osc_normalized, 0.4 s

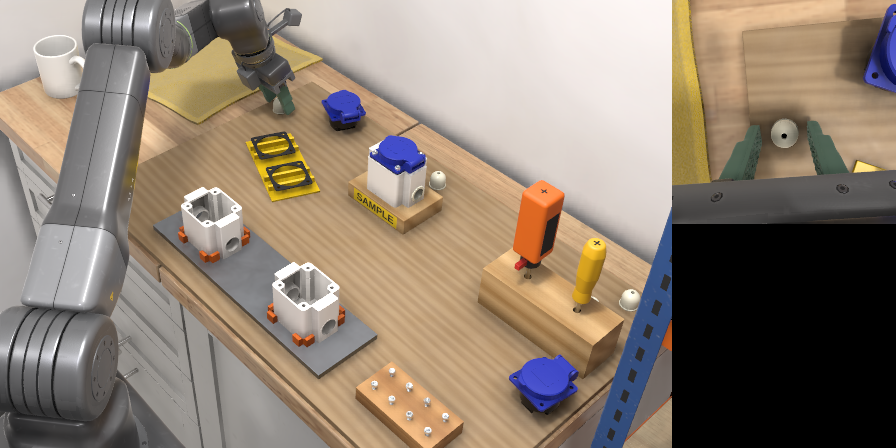R 714 431 35, 34 0 -94, 1 -100 0, 44. Base. Camera -132 -690 991, 49 56 -67, 75 -66 1

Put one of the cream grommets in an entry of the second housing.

[0.000, -0.001, 0.003, 0.000, 0.000, 0.000, 0.59, 0.000, 0.000, 0.000]
